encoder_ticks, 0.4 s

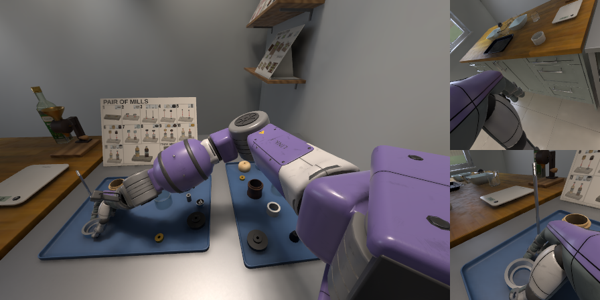R joints 111 43 -109 99 32 -31 122, 610 -69 923, 15 62 -77, 97 -24 0, 32, tips 15 13 124, 15 76 125, 6 44 71, -10 40 63. L joints 13 66 65 113 81 -108 1, 328 498 1136, 0 0 -100, -100 0 0, 96, tips 15 12 123, 21 -106 124, 4 -106 125, -13 -107 122. Torso joints 436. Base. Head -52 31. Camera 141 -71 1342, 53 -67 -51, -78 -62 0
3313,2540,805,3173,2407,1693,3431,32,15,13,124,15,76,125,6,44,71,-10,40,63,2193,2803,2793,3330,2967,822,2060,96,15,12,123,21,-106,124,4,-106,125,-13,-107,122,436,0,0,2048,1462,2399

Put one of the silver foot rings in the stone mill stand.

3323,2542,804,3179,2419,1689,3425,17,16,29,122,16,61,123,6,44,66,-10,40,59,2193,2802,2793,3330,2967,822,2059,96,15,12,123,21,-106,124,4,-106,125,-13,-107,122,436,0,0,2048,1463,2399
